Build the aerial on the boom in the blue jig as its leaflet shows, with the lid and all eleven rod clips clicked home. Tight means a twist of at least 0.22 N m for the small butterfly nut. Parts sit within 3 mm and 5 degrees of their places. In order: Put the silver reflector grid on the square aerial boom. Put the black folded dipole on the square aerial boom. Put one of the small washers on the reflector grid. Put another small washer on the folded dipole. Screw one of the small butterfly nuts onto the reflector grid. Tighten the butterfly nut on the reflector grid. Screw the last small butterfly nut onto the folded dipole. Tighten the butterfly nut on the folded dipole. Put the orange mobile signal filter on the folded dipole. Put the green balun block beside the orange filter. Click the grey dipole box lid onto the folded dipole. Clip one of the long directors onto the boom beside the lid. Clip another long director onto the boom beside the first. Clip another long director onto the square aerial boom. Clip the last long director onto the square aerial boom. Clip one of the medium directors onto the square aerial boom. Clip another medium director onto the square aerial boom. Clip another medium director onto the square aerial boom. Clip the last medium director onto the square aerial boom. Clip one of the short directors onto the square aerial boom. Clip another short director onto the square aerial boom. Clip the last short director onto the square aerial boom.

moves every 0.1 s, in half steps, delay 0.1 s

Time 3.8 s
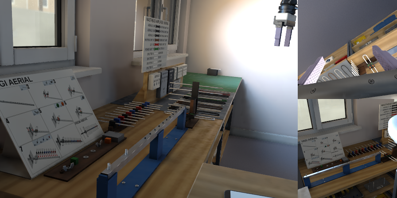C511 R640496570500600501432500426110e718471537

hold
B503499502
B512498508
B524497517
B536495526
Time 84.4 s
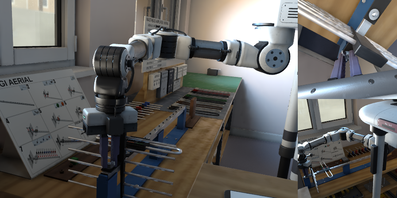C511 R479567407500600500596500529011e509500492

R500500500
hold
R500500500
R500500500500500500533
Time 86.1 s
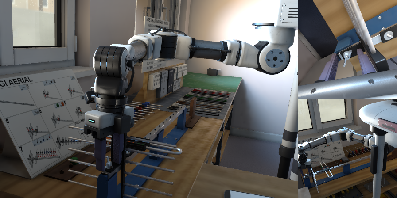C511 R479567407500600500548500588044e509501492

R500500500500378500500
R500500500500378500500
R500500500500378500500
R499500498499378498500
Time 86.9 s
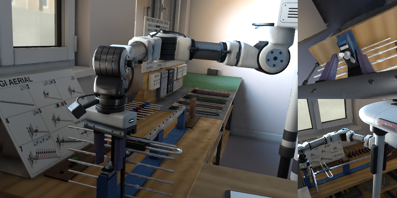C511 R479567407500600500414500551036e509502492

R498500501500500500471
hold
hold
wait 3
R500500500501540502500
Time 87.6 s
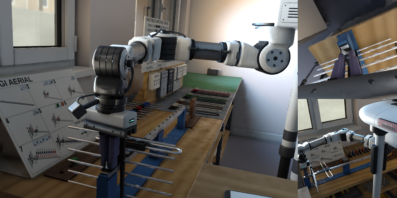C511 R479567407500600500414500551011e509502492

R498500501501578502500
R498500501500594500500
R498500501500596500500e499504498
R498500501501598502500
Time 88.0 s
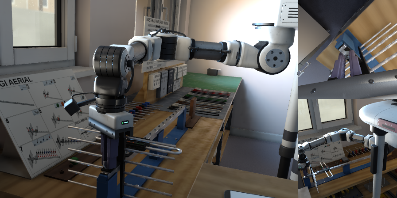C511 R479567407500600500444501583011e509502492

R498500501501596502500
R500500503501596502500
R500500503501594502500
R500500503503580500500
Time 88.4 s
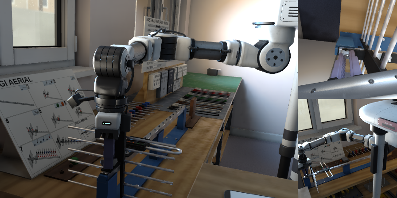C511 R479567407500600500510500600011e509502492

R498500501502562499500
R500500503500554500500
R500500503501552502500
R500500503503552500500
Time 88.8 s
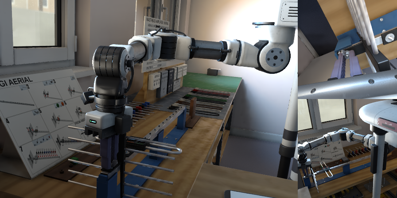C511 R479567407500600499556500583011e509501492

R500500503502554499500
R501500502502554499500
R501500502501550502500
R501500502501532502500
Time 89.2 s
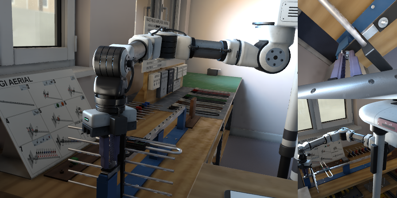C511 R479567407500600500582500557011e509501492

R500500503502514499500
hold
hold
R501500502500502500513
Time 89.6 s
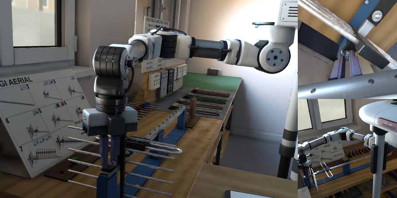C511 R479567407500600500589500546011e509500492

hold
hold
hold
hold
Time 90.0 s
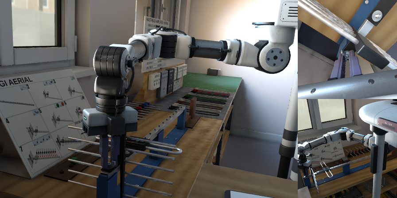C511 R479567407500600499589500546012e509500492

R500500500
hold
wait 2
R500480500
R500458500
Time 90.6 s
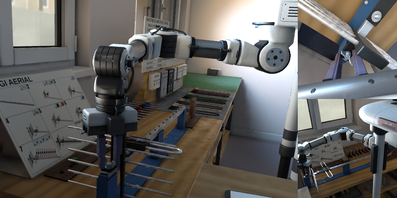C511 R479567407500600500589500545024e509500492

R500432503500502500500
R497414510500504500500
R493402530502508499500
R489400551502512499503
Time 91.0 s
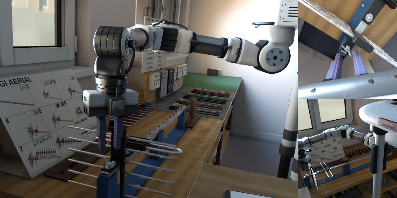C511 R479554408500600500590500544024e509494493

R484420578500520500500
R480448599500526500500
R475478615502530499500e514490597
R475502618502530499500e516504596
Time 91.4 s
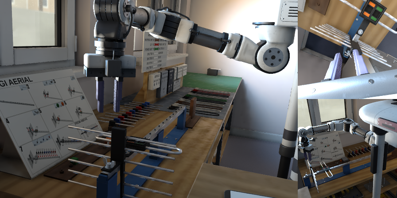C511 R476538423500600500595500531027e511485506

R475522618500530500500
R476534617500530500500
R478544615502530499500
R477550611502530499500
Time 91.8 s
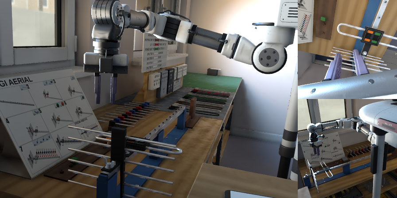C511 R471541448500600500600500510027e515486526

R477556608500528500500
R477560608500528500500
R478564605500528500500
R478568603500528500500
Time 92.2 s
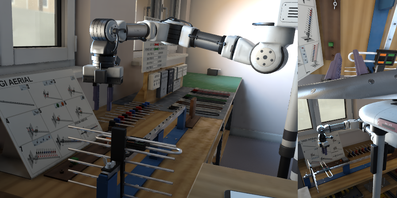C511 R466552471500600500599500489027e521491542

R480572599502526499500
R479574594500524500500
R481578587500522500500e521544534
R484576581501520502500e520542530
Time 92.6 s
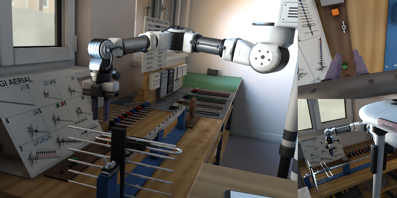C511 R461567492501600500595499470027e526498552

R488566557501514502500
R494552535500510500500
R497530515
hold
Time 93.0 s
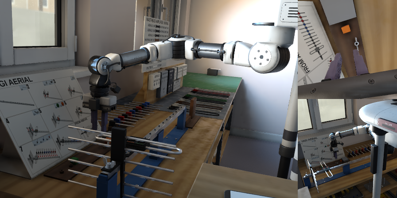C511 R458581504500600500591500460027e529505557

hold
hold
hold
R503498498500482500500
R508496497500462500523
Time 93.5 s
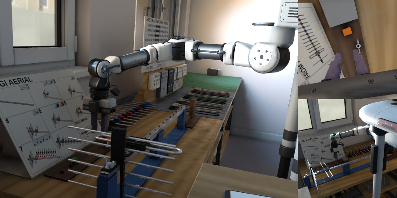C511 R458582505500600500591499459027e530506557

R509496495500440500500
R511496494500424500500
R515496493500414500500
R515496493500410500500
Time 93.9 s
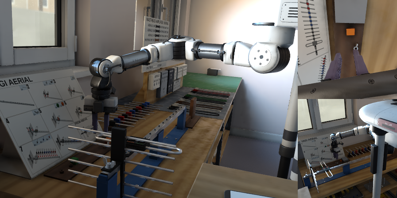C511 R460582504500600500600500497033e530505557

R515496493500410500500
R515496493500410500500
R515498493498412501500
R514502495497418500500
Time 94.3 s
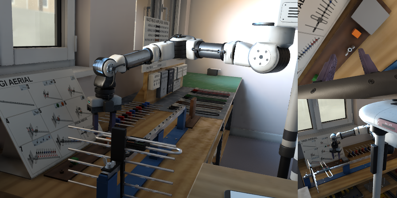C511 R463581503500600501581500558050e531504559

R511506494499434498500
R508508497500452500500
R503506498500474500500
R502502499
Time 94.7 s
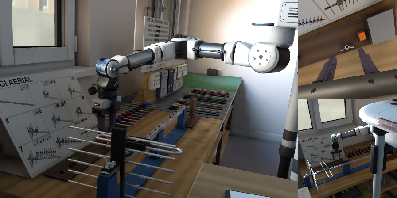C511 R466581502500600500544500590050e532505560

hold
hold
R498516501
R496532501
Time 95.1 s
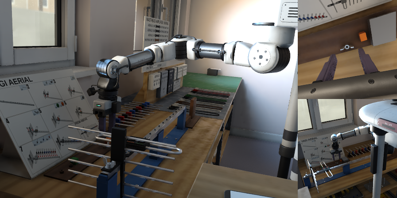C511 R466582502500600500541500591050e532505560

R496544501
R498542501
R500536500
R500526500
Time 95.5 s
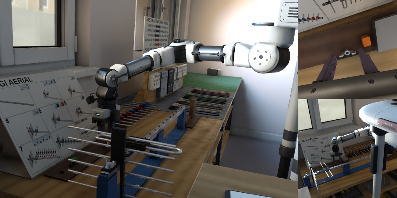C511 R465590502500600500541500591050e531509559

R500516500
hold
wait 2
R498498501500500500460
R498500501500500500460
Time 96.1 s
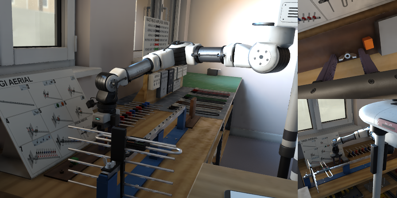C511 R465593502500600500541500591050e531511558

R500500500500500500460
R502500499500500500460
R500500500500500500490
R500500500500500500490
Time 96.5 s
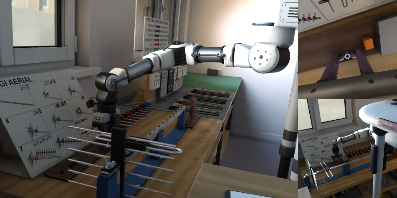C511 R465593502500600500541500591038e531511558

R500500500500500500490
hold
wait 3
R500480500
R500460500
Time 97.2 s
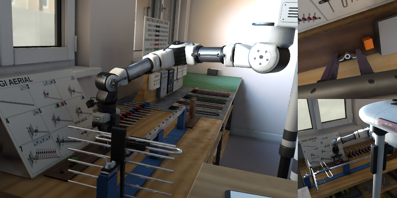C511 R465593502500600500541500591038e531511558

R502448493500494500500e505478506
R507446482500484500500e498476501
R513438457500462500500
R520428434500442500500
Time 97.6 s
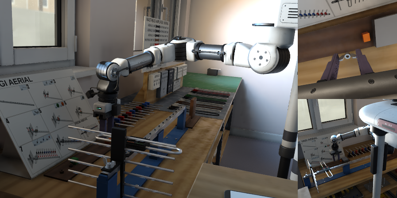C511 R466582499500600500533500594038e531506559

R527432416500428500500
R526440409500420500500
R529450407499416498500
R528454405499416498500
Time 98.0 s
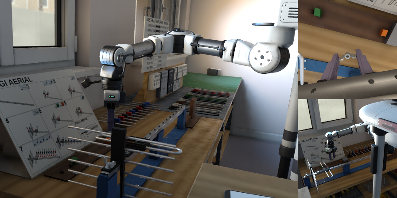C511 R471568482499600500480500598038e527499554

R531460406499416498500
R529466407500416500500
R529470407500416500500
R529472407500416500500
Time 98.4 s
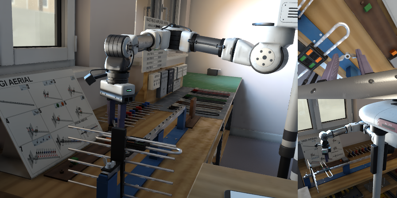C511 R478560462499600500428500569038e521495543

R528478405499418498500
R529482407499418498500
R527490411499420498500
R526496419498428501500
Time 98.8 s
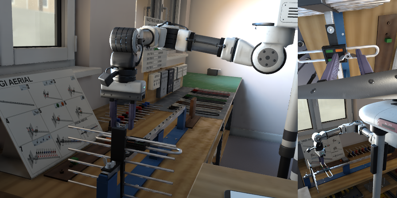C511 R484556443500600500401500516038e515494529

R520510437498444501500
R514518459500462500500
R505516481500482500500
hold
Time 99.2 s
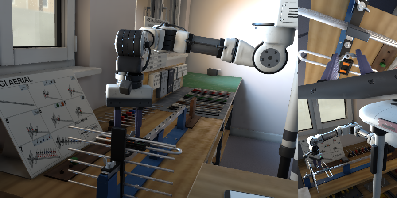C511 R488558431500600500402500479038e511496518

R500500500
R500498500499500498500
hold
R498500501500500500500
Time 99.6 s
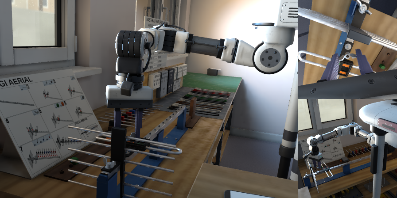C511 R488558431500600499402500479038e511496518

R500504500
R500514493
R499526488
R500526490
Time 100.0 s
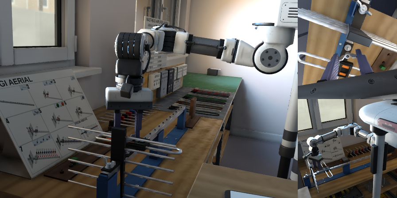C511 R488560430500600500402500479038e511497517

R499522496
R499518498
R500516500
R500510500
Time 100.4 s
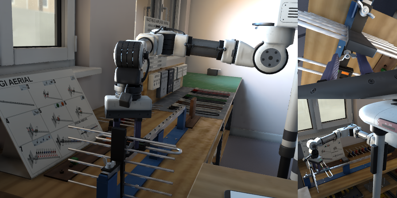C511 R487565429500600500402500479038e510500516

hold
hold
R500502500500546500500e500504500
R498502501500592500500
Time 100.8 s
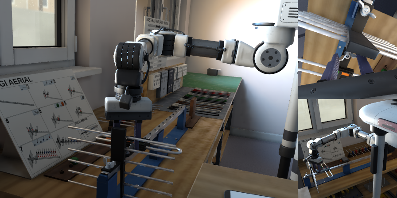C511 R488565429500600500402500481038e510500516

R498502501501614502500
R498502501501616502500
R498502501501616502500e500498500
R498502501500616500500
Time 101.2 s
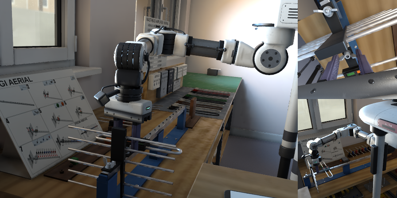C511 R487565429500600500418500558038e510499516

R498502501500616500500
R500502503501616502500
R500502503503614500500
R500502503502614499500
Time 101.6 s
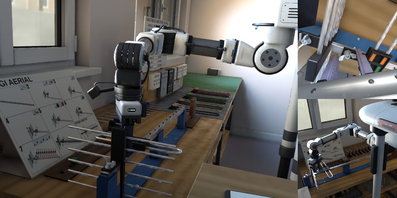C511 R487565429499600500488500599038e511498516

R500502503502616499500
R501502502503616500500e499496496
R501502502503616500500
R501502502503616500500
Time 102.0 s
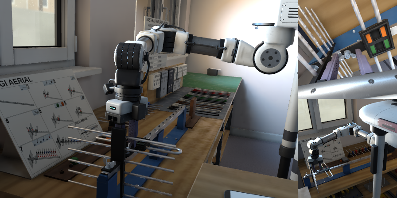C511 R487565430499600500565501576038e511497516

R501502502502616499500
R501502502502608499500
R500502500502568499500
R500502500500526500500
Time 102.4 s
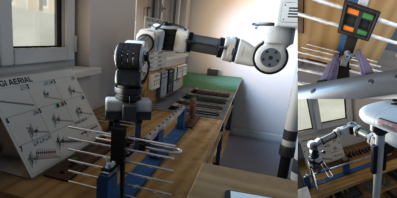C511 R487565430500600500600500508038e511495516

hold
hold
R500502500502500499510
R500502500502500499506
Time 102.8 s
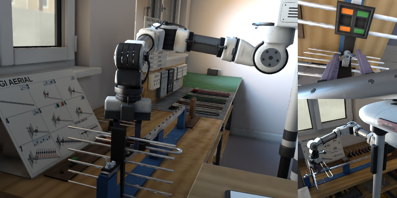C511 R488565430500600500600500503038e511495516

hold
hold
R500500500500490500500
R500498500500452500500
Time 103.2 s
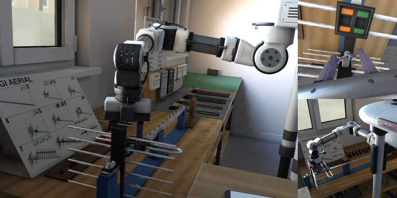C511 R487566430500600501600500503048e511495515

R500498500499410498500
R500500500499388498500
R500500500497384500500
R500500497498384501500
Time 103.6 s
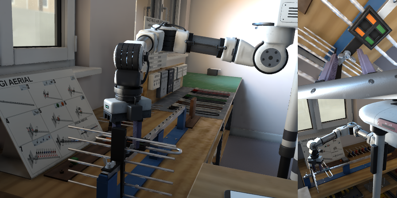C511 R488566430500600501579500562044e511496516

R499500498500384500500
R502500499500382500500
R500500500499382498500
R500500500499384498500e500512503
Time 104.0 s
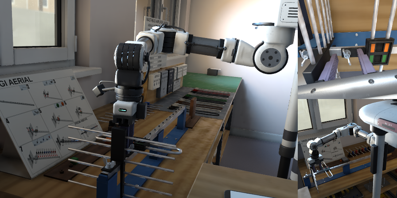C511 R488565430500600500506500600044e511497516

R499500498500384500500
R500500500498384501500
R502500499500382500500
R500500500500382500500
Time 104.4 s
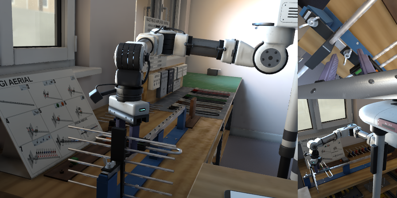C511 R488565430500600500430500571044e510499516

R499500498499384498500
R500500500499384498500
R500500500499384498500
R502500499500382500500
